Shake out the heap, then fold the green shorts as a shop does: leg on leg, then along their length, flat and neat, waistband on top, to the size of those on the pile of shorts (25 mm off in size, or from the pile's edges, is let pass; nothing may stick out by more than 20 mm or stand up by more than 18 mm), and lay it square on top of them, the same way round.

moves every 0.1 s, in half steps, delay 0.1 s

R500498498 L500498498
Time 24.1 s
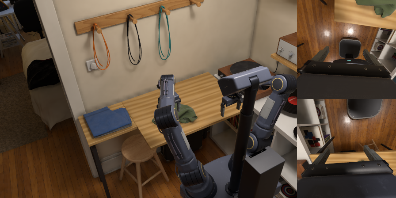C539 R605799578500600500411500455110e646708520 L510773553500600500589500545110e505708475

B503498500
B513494500
B525488500
B536482500
B545476500
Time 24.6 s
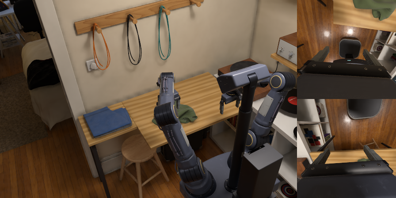C539 R604799588500600500411500455110e646708531 L510773563500600500589500545110e505708486

B552473500
B556472500
B555472500
B552474500
L502498494 B546477500
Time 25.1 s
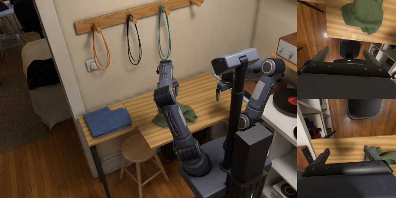C539 R605799621500600500411500455110e646708563 L510773596500600500589500545110e505708518

B537481500
B526487501
B514493500
hold
hold
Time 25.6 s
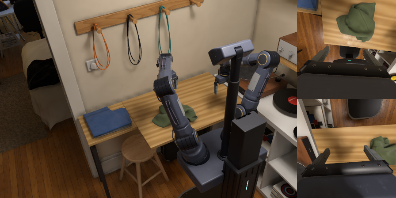C539 R605799634500600500411500455110e646708576 L510773609500600500589500545110e506708531

hold
hold
hold
hold
hold
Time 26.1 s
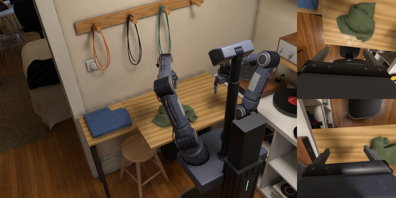C539 R605799634500600500411500455110e646708576 L510773609500600500589500545110e505708531

R486506492500500500497 L486500496502500500500
R470514488500500500491 L470502494504500502500
R452520482 L452502490506500504500
R440526476500500500485 L440502488508500504500
R432530474 L430504486510500504500
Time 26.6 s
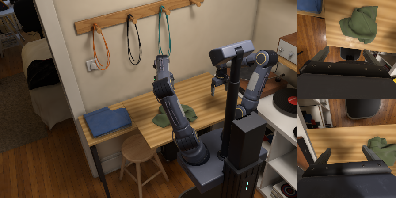C539 R595803631500600500411500455095e643708581 L501774608498600504589500545110e504708527

R428532472500500500493 L424506484510500504500
R426532472 L424504486508500506500
R426534472500500502494 L424502486508500506500
R424534472 L422502486510500506500
R426534470502500500493 L424504486510500504500
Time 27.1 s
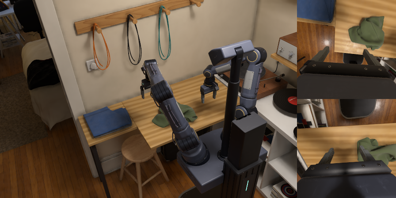C539 R573814623500600500411500455076e632709593 L478776604493599513589500545110e502708521

R424534472 L424504486510500504500
R424534472500500502493 L424504486510500506500
R426532472 L424504486510500506500
R428532472500498502495 L426502486510500506500
R430532474 L428502488510500506500
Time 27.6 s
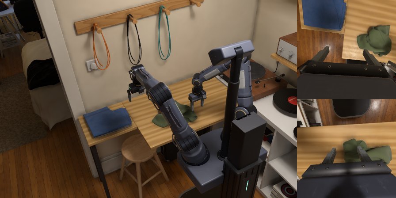C539 R553823616500600500411500455063e614713601 L458777600489597522589500545110e500709518

R436530476500500500497 L436502488510498504500
R448522480 L450502490508500504500
R464516486 L464502492
R482508492 L482500496502500502500
hold
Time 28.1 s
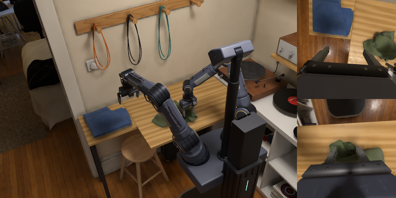C539 R543828612501600500411501455060e601717604 L447778599487596526589500545110e498710519

R504498498500500502500
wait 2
R502500500
hold
L504496498
R504498500
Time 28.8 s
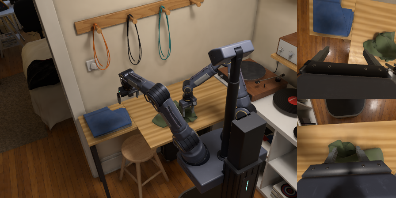C539 R543828612500600500411500455060e601717604 L447778599487596527589500545110e498710518

hold
L504498500
hold
hold
R510500512500500500503 L502498498
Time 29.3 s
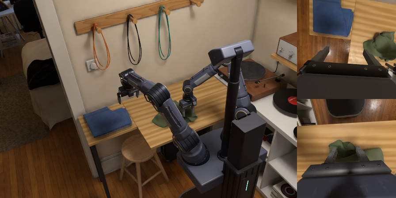C539 R543828612500600500411500455060e601717604 L448777599487595527589500545110e498709518

R518500526500500500506
R526502538
R530504544500500500504
R530508544
R526512536
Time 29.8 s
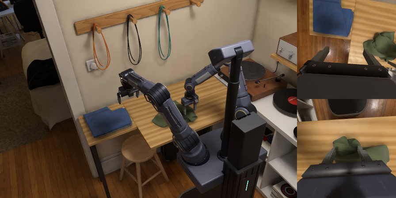C539 R548829621500600500411500455070e606718607 L448777599487595527589500545110e498709518

R516520524
R508528514
R504538506
R504546504
R502542502
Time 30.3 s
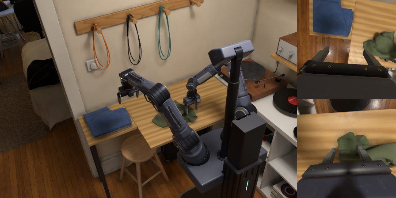C539 R551837626500600500411500455070e603722611 L448777599487595527589500545110e498709518

R502532500
R502518498
hold
hold
hold
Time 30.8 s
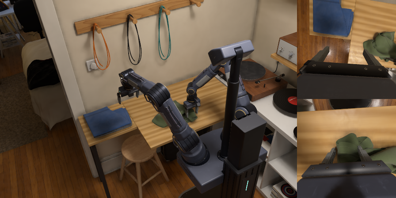C539 R551842626500600500411500455070e600724613 L448777599487595527589500545110e498709518

hold
hold
R502498498
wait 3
R500498498500500500495
hold
hold
R502500500
hold
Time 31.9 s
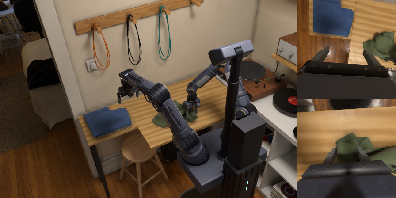C539 R551842626500600500411500455065e600724613 L448777599487596527589500545110e498709518

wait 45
R502498498500500500490
R502498498500500500490
R502498498500500500490
R502500500
R502500500502500502490
hold
R502498498500500500500
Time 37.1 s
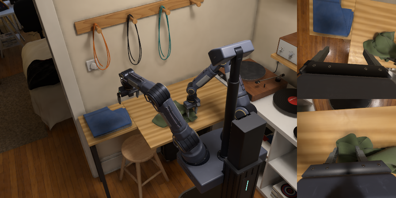C539 R551842626500600500411500455055e600724612 L448777599487596527589500545110e498709518

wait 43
R502498500500500500490
R502498500500500500490
R502500498500500500490
R502500498
R502500500500500500490
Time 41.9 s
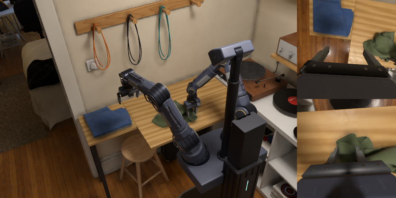C539 R551842626500600500411500455042e600724613 L448777599487596527589500545110e498709518

hold
hold
R500498498
hold
hold
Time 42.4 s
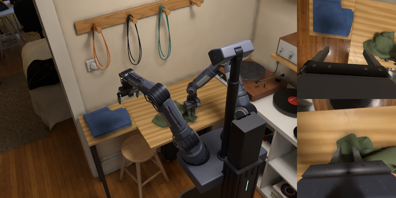C539 R551842626500600500411500455035e600724613 L448777599487596527589500545110e498709518

R502500500500500500490
R502500500500500500490
R502498498500500500495
R502498498
hold
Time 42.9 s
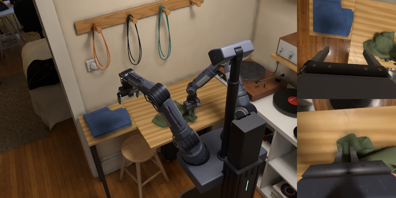C539 R551842626500600500411500455020e600724613 L448777599487596527589500545110e498709518

hold
R502500500500500502490
R502500500500500502490
R502498498500500500497
R502498498
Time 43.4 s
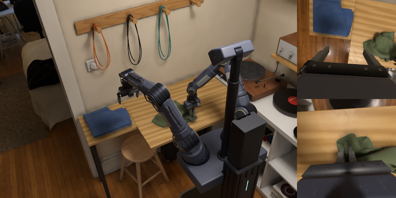C539 R551842626500600500411500455012e600724613 L448777599487596527589500545110e498709518

R502498498502500500497
hold
R502500500500500500500
R502500500500500500497
R502498498500500500490
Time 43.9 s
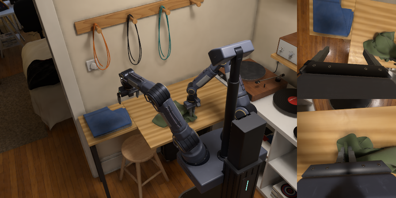C539 R551842626500600500411500455010e600724613 L448777599487596527589500545110e498709518

R502498498
hold
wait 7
R500496498 L502494498
R500484498e504488506 L502482498e500486502
R502468500e504472506 L502468500e500468502
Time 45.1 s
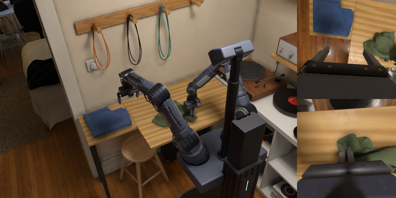C539 R551842626500600500411500455005e601723613 L448777599487596527589500545110e498709518

R502454500e504458502 L504454500e500458502
R502448500e504454498 L504448498e500458502
R502448500e504456498 L502448498e500458500
R502454498e502458500 L502454498e498458502
R502458498e500460502 L502458500e498460502
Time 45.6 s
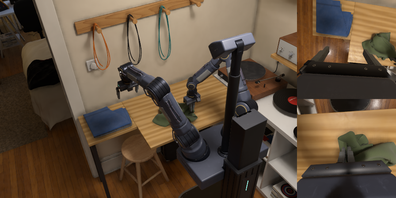C539 R551830626500600500411500455005e602711613 L448765599487595527589500545110e498697518

R502458500e500458502 L502458500e498458502
R502456500e500458500 L502456498e500458502
R502460498e498460500 L502458498e500460502
R502466498e496464504 L502466498e498460502
R502480498e492476506 L502482498e498470504
